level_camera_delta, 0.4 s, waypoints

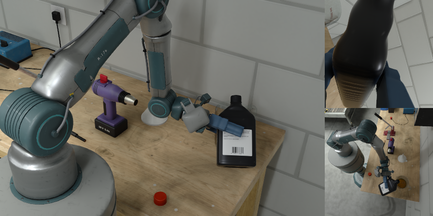R 239 793 1031, 93 21 -31, -3 -77 -63, 62. Camera 1846, 1 57 82, 100 -1 0

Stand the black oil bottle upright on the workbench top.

R468527483547514495485
